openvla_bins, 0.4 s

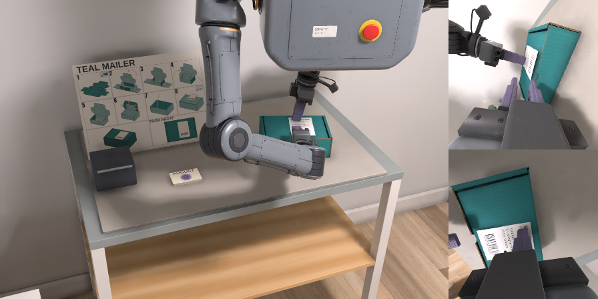R 239 -107 1844, -17 82 54, 1 -55 84, 0. L 221 -46 1714, 1 -37 93, -1 93 37, 26. Base. Camera 1016, 0 -84 -55

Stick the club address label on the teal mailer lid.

128 121 120 128 128 128 0 72 118 100 98 128 128 255 128 128 128
